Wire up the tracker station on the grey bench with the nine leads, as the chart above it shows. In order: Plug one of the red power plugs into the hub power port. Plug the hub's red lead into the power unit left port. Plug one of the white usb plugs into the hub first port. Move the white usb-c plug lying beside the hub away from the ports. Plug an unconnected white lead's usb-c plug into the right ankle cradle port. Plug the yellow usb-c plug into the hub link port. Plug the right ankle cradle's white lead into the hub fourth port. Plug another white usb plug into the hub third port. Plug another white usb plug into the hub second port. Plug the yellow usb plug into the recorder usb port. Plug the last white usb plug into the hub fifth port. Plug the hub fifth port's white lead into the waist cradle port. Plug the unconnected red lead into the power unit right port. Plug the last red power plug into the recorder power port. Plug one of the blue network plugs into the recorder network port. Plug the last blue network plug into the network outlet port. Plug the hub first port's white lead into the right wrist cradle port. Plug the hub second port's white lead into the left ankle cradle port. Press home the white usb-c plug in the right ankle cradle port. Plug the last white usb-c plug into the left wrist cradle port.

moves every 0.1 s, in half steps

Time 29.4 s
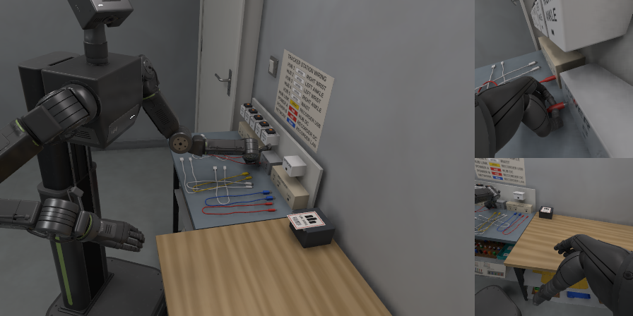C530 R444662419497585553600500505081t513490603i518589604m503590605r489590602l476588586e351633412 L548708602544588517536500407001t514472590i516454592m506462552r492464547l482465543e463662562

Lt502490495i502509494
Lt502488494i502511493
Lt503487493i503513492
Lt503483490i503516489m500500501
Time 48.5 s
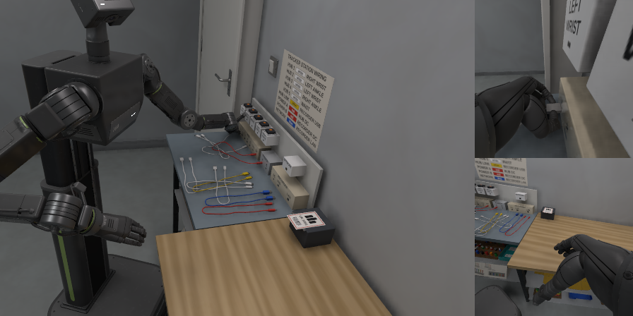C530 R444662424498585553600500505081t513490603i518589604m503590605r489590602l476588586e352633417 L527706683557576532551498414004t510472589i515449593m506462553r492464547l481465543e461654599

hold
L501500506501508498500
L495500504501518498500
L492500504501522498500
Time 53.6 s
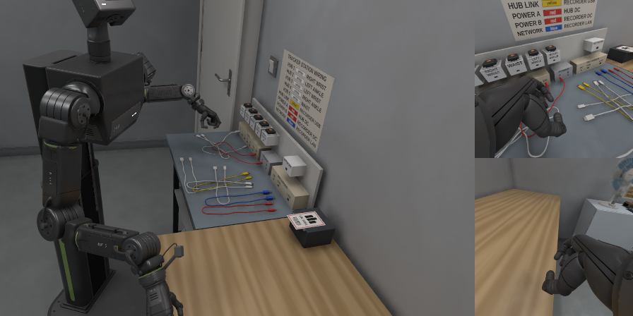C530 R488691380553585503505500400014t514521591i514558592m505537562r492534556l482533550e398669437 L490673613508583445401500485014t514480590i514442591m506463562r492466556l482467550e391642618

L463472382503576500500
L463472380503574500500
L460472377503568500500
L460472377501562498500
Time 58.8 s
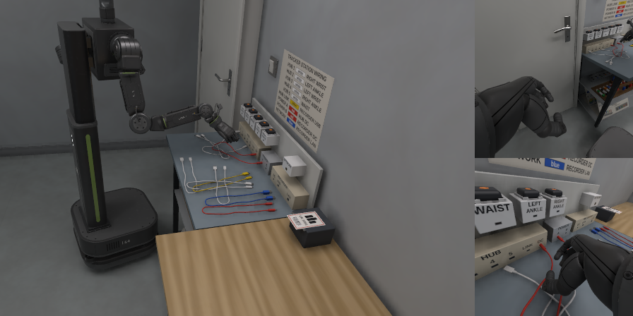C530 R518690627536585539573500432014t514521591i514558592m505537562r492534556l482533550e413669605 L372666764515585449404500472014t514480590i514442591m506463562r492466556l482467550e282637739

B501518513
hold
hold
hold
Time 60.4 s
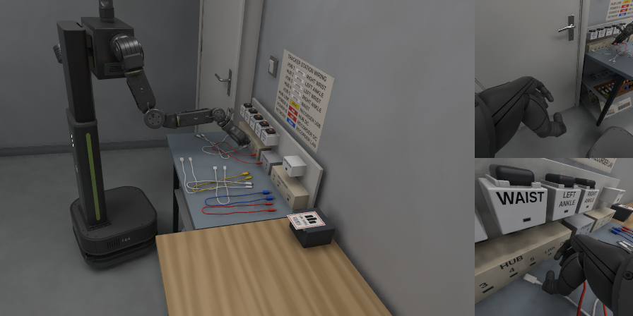C530 R532699638535585540574500433014t514521591i514558592m505537562r492534556l482533550e426666618 L368666768516585450405500470014t514480590i514442591m506463562r492466556l482467550e279637741

hold
hold
R502510511
R505522526500502500500
R508542543
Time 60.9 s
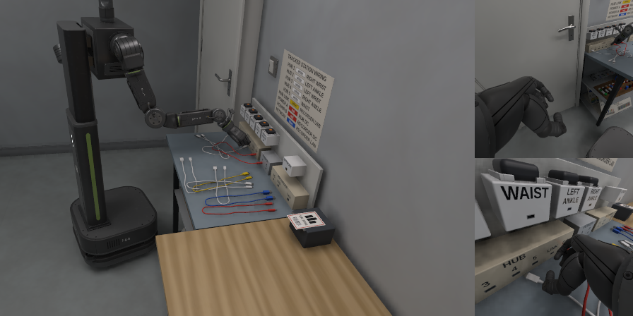C530 R533701640536585539574500433014t514521591i514558592m505537562r492534556l482533550e426666619 L368666768516585450405500470014t514480590i514442591m506463562r492466556l482467550e279637741

R510556553
R508558543
R504552528
R500536513
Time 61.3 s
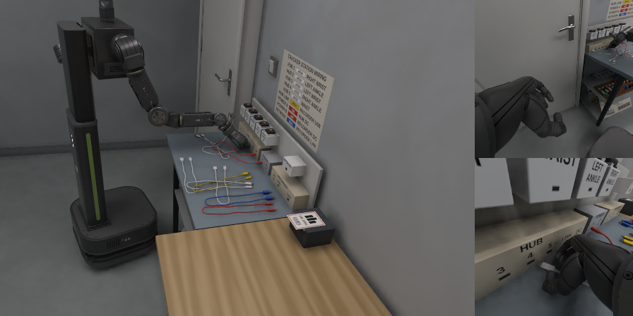C530 R534709646536585539574500432014t514521591i514558592m505537562r492534556l482533550e428666625 L368666768516585450405500470014t514480590i514442591m506463562r492466556l482467550e279637741

R499522504
hold
R498506499
hold
Rt500503500i500497500
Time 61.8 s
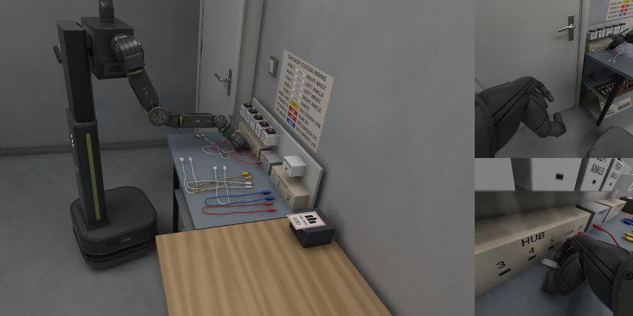C530 R534711647536585539574500432014t514521590i514558591m505537562r492534556l482533550e429666626 L368666768516585450405500470014t514480590i514442591m506463562r492466556l482467550e279637741

Rt501505500i501495500
hold
Rt500503500i500495500
Ri500495500
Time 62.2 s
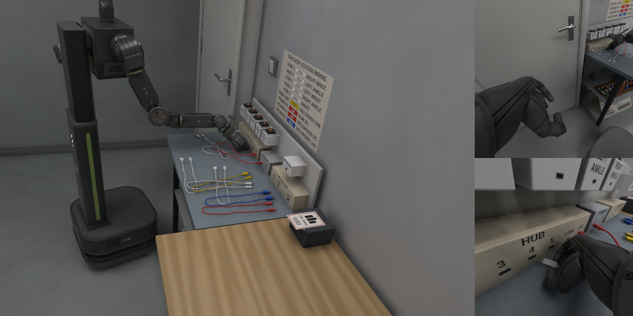C530 R534711647536585539574500432007t515525590i515553591m505536562r492534556l482533550e429666627 L368666768516585450405500470014t514480590i514442591m506463562r492466556l482467550e279637741

Rt499501500i500495500
Rt500502500i501495500
Rt499503500i500497500
Rt500501499i501498499
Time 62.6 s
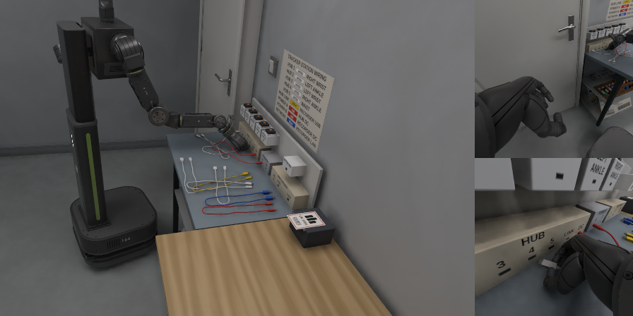C530 R534711647536585539574500432004t515526591i515549592m505536562r492534556l482533550e429666627 L368666768516585450405500470014t514480590i514442591m506463562r492466556l482467550e279637741

Rt500507497i501493496m500500498r500500498l500500498
Rt501511495i502489494m500500497l501500498
Rt501512495i502488494r500500497l501500498
Rm500500497l501500498
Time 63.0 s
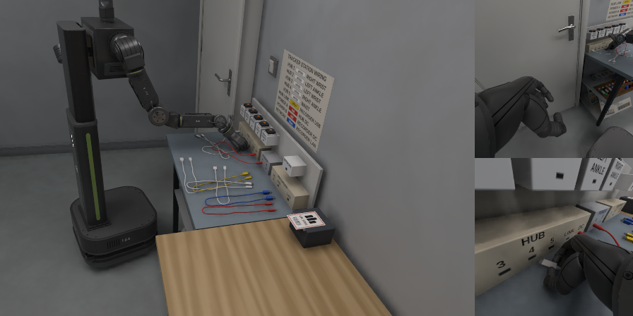C530 R534711647536585539574500432003t515527590i516548592m505537560r492534554l482533548e429666627 L368666768516585450405500470014t514480590i514442591m506463562r492466556l482467550e279637741

Rt501512494r500500498
Rm500500497r500500498l500500498
Rr500500498l500500498
hold
Rm500500498r500500498l500500498
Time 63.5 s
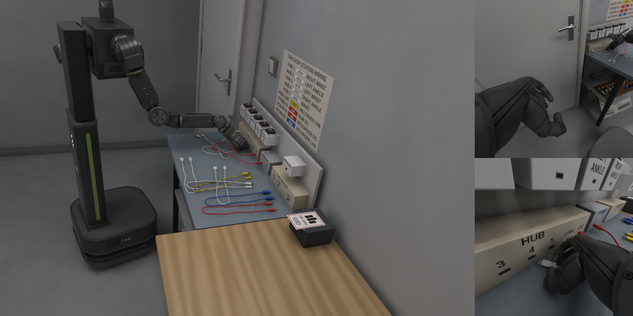C530 R534711647536585539574500432002t515527590i517548592m505537556r492534550l482533545e429666626 L368666768516585450405500470014t514480590i514442591m506463562r492466556l482467550e279637741

hold
Rt501514493i502486491m500500498r500501498l500501499
R501496498t502521487i503481485m500501498l500501499
R498488499t503522486i504480484
R490474503500498500500t503523485i505479483r499501499l500501499
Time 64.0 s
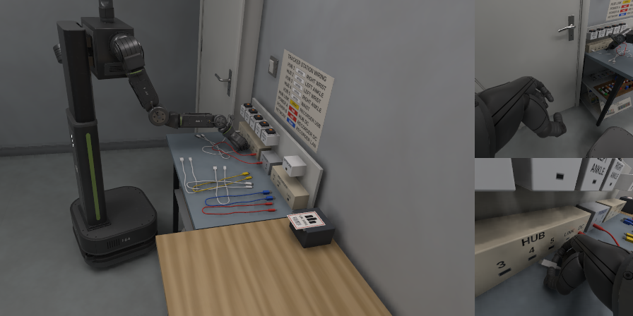C530 R534711647536585539574500432003t515527591i515548592m505537553r492535548l482534544e429666626 L368666768516585450405500470014t514480590i514442591m506463562r492466556l482467550e279637741

R477458508500492500500t502519489i504482487e481506476
R451454518500476500500t501515492i503486491m500501499r500501498l500501499
R427456530500456500500t501513493i503487492
R413470542500440500500t501515492i503485491r500501499
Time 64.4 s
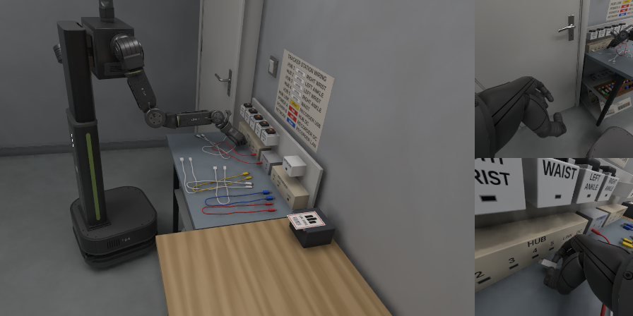C530 R529705649532585542579500439003t515527591i515548592m505538552r492536547l482535542e424667621 L368666768516585450405500470014t514480590i514442591m506463562r492466556l482467550e279637741

R409482552500428500500t502517490i504483489
R413494560500422500500t502519488i504482486
R417502568502418501500t502521486i505480484m500499500
R420508573502418501500t502523484i505478482
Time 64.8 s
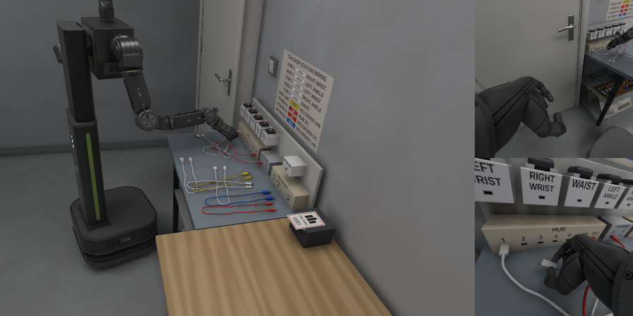C530 R515703658515585550596499473003t515527591i515548593m505538552r492536547l482535542e419666607 L368666768516585450405500470014t514480590i514442591m506463562r492466556l482467550e279637741

R422512574502422501500t503523485
R426522572502430501500
R432530567502442501500
R450534550502460501500
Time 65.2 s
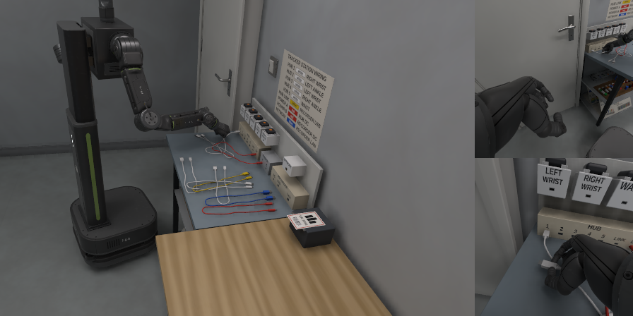C530 R503706670495585552599499511002t514528591i516548593m505538552r492536547l482535542e422662599 L368666768516585450405500470014t514480590i514442591m506463562r492466556l482467550e279637741

R467536530502476501500
R484528515
R492520504t503518489i504482487
R497510500t501507497i501493496
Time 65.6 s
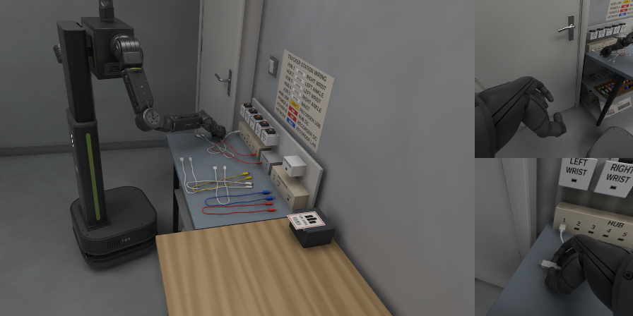C530 R499711674489585551598500521002t514528591i516548593m505538552r492536547l482535542e424661599 L368666768516585450405500470014t514480590i514442591m506463562r492466556l482467550e279637741

Rt500499500i500501500
hold
Rt500498500i500502500
Rt500497500i500502500
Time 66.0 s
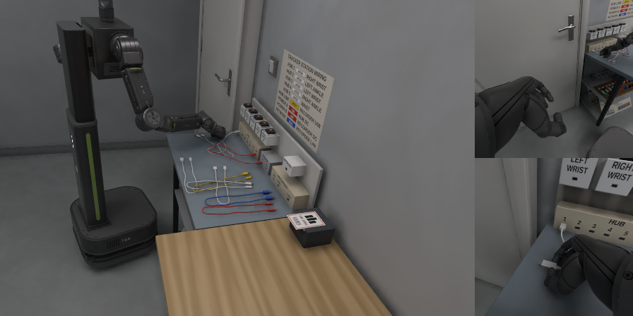C530 R499711674489585551598500522004t514527591i515549593m505538552r492536547l482535542e424661599 L367666768516585450405500470014t514480590i514442591m506463562r492466556l482467550e279637741

Rt500494500i500507500m500500502r500499501l500499501
Rt500491500i499511499m500499505l501497503
Rt499492500i498511499m500499507r500499504l500499505
Rt499494500i498507499m500499506r500499503l500499505
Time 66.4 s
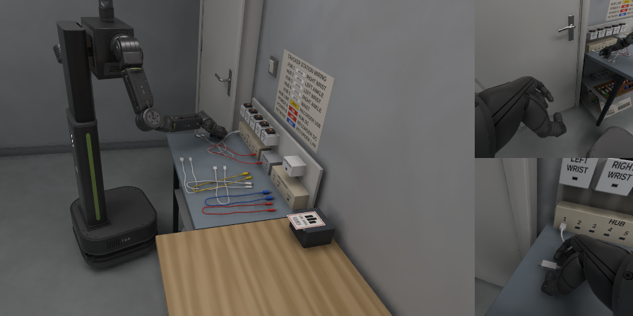C530 R499711674489585551598500522017t514518590i515559592m505537557r492535549l482533545e424661599 L368666768516585450405500470014t514480590i514442591m506463562r492466556l482467550e279637741

Rt500500501i499501499m500500505r500499507l500500507
Rt500505499i500495499r500499505l501500503
Rt501513496i502487495m500500499r500500501l501500500
Rt502520492i504481491m500500497r500500498l501500498
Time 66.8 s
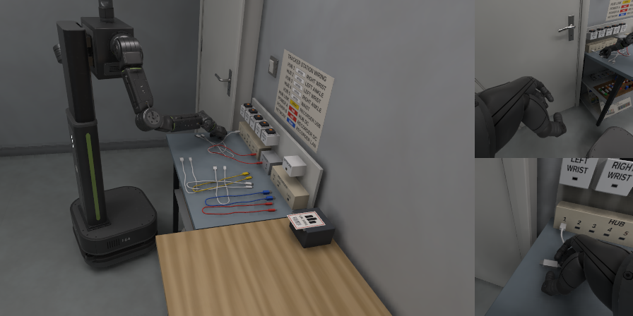C530 R499711674489585551598500521011t514522589i515555589m505536561r492534554l482533550e424661599 L367666768516585450405500470014t514480590i514442591m506463562r492466556l482467550e279637741

Rt502519493i503483492l500500498
Rt501511497i501490497m500500497r500500498l500500498
Rt500507498i498494499r500500498l501500498
Rt501503499i498497500m500500497r500500498l501500498
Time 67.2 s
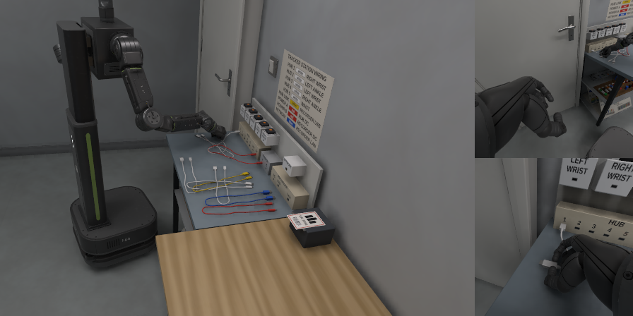C530 R499711674489585551598500522002t514529589i517551589m505536557r492534551l483533547e424661599 L367666768516585450405500470014t514480590i514442591m506463562r492466556l482467550e279637741

Rt500498500i498500501r500500498l500500498
Rt500497501i499500501m500500498r500500498l500500498
R498488499m500501500r500501499l500501499
R498466499t500499501i500500501m500500502r500501502l500501501
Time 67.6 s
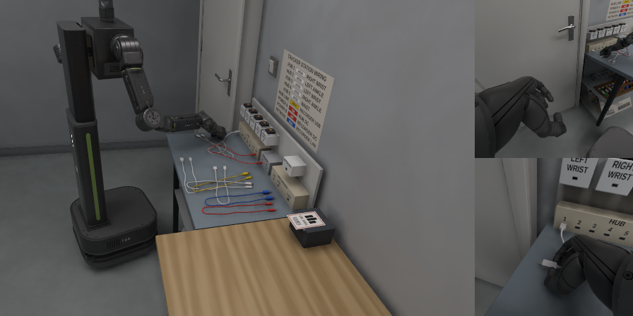C530 R499711674489585551598500522005t514526590i515551591m505537555r492534549l482533545e424661599 L368666768516585450405500470014t514480590i514442591m506463562r492466556l482467550e279637741

R502436481m500500504r500500503l500500503e507480468
R507410458500502500500t500497501i499505501m500500505r500499503e509466444
R512412421500504500500t500495501i499507500m500500505r500500502
R518432389500506500500r500500502l500500501
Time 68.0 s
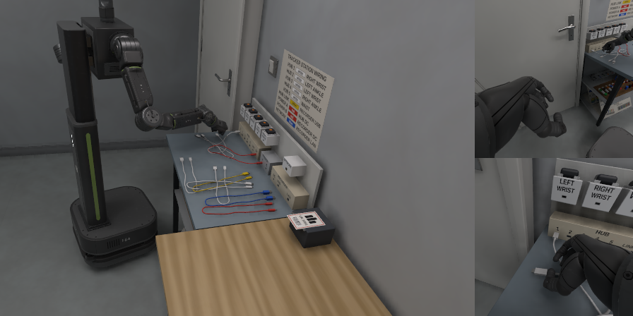C530 R500700669490585551598500520010t514524591i514555592m505537560r492534552l482533548e424657593 L368666768516585450405500470014t514480590i514442591m506463562r492466556l482467550e279637741

R522458364500506500500l500500501
R524476351500508500500r500500502l500500501
R525486346500510500500l500500501
R526490345500510500500l500500501
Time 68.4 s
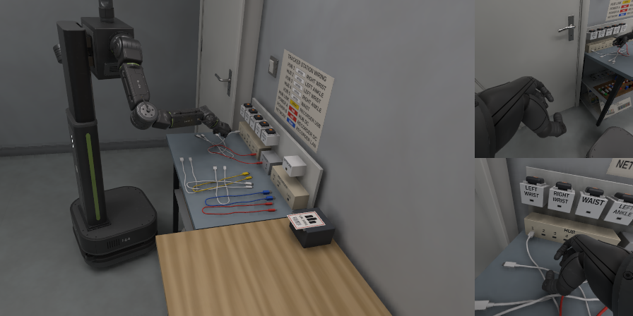C530 R504695647492585552599500516013t514521591i514558591m505536562r492534555l482533549e423647579 L368666768516585450405500470014t514480590i514442591m506463562r492466556l482467550e279637741

R526492345500512500500l500500501
R526494345498512499500
R528494343498512499500
R528494343498512499500
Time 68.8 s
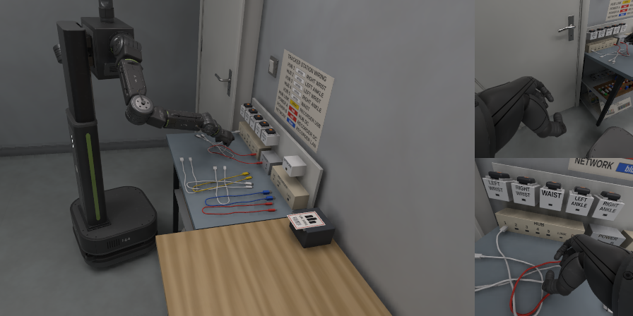C530 R508694623495585552599500510014t514521591i514558591m505536562r492534555l482533550e421638570 L368666768516585450405500470014t514480590i514442591m506463562r492466556l482467550e279637741

R528494343497512500500
R525494344497510500500
R525500346497510500500
R523510350500508500500
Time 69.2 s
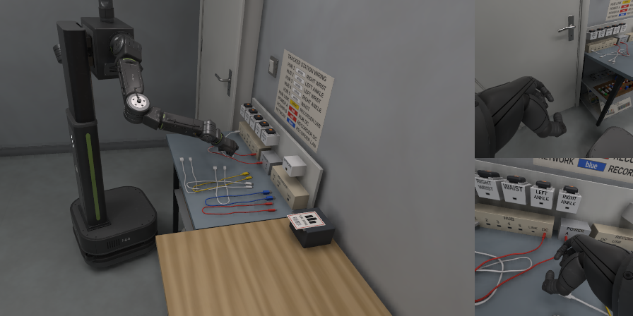C530 R513693599498586551600500505014t514521591i514558591m505536562r492534555l482533550e419636568 L368666768516585450405500470014t514480590i514442591m506463562r492466556l482467550e279637741

R518524379500506500500
R512536417
R505536456
hold
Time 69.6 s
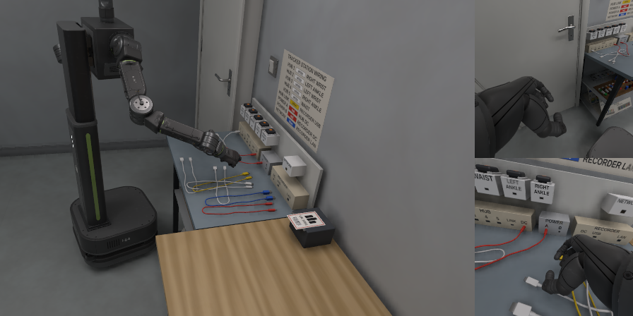C530 R515697583499585552600500502014t514521591i514558591m505536562r492534555l482533550e423639572 L368666768516585450405500470014t514480590i514442591m506463562r492466556l482467550e279637741

hold
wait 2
R499500502
hold
hold
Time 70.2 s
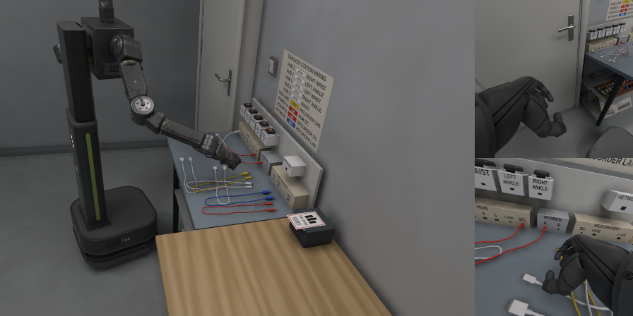C530 R515699583499586552600500502014t514521591i514558591m505536562r492534555l482533550e424640573 L368666768516585450405500470014t514480590i514442591m506463562r492466556l482467550e279637741

hold
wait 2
R492508514i500499500
R486518529500502500500
R479538544
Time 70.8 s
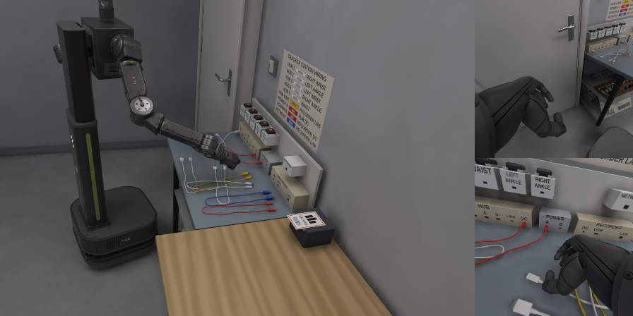C530 R514701585499586552600500502013t514521591i514557591m505536562r492534555l482533550e423640573 L368666768516585450405500470014t514480590i514442591m506463562r492466556l482467550e279637741

R476552549500504500500
R480554540
R488548526
R493534512
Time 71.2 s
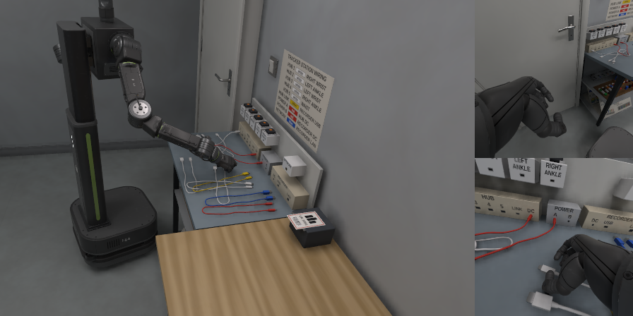C530 R512708590500586552600500500013t514521591i514557591m505536562r492534555l482533550e420645575 L368666768516585450405500470014t514480590i514442591m506463562r492466556l482467550e279637741

R498522506
R502512501
R507508500500502500500
R510506500500504500500
